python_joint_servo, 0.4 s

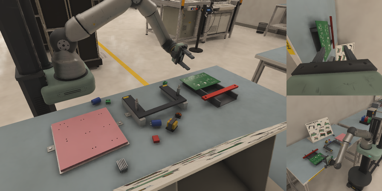R joints 10 56 11 88 -91 86 -127, 617 -245 94, -1 -98 -20, 0 -20 98, 62. Torso joints 518. Base. Camera -47 -851 460, 43 70 -56, 86 -51 2
arm.servo_j([0.180, 0.973, 0.197, 1.532, -1.588, 1.504, -2.225])
arm.gripper.move(0.062)
torso.move(0.518)
base.move(0.000, 0.000, 0.000)

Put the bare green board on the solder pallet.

arm.servo_j([0.206, 1.031, 0.201, 1.503, -1.610, 1.494, -2.206])
